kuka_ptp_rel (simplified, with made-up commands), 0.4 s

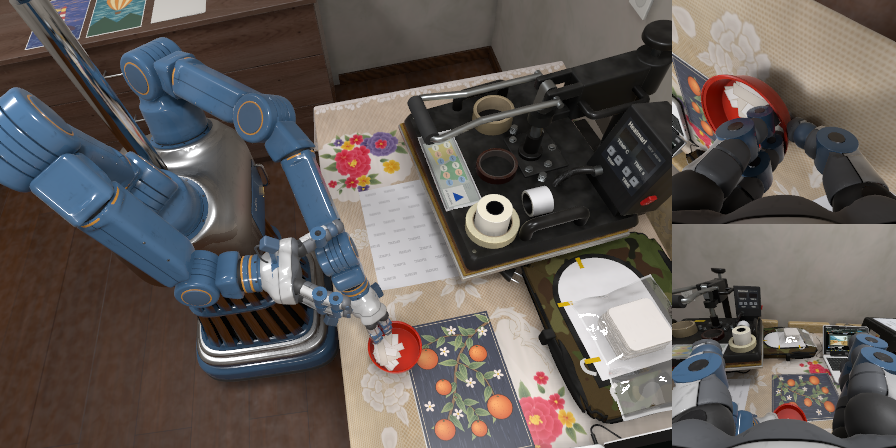R joints 44 2 -10 144 122 67 -82, 390 -404 380, 100 -3 -7, -3 -100 1, 115, tips 0 -72 116, 15 70 117, -15 70 117. L joints -36 98 28 50 115 -33 -158, 434 -396 48, 23 -41 -88, -43 77 -47, 0, tips 0 13 116, 15 -12 120, -15 -8 120. Torso joints 201. Camera 456 -760 1053, -7 54 -84, 98 -10 -15

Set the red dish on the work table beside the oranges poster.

L: PTP_REL {A1 -3.48, A2 2.99, A3 1.80, A4 -5.05, A5 0.82, A6 -2.65, A7 -0.26}
L: GRIP(0.0)
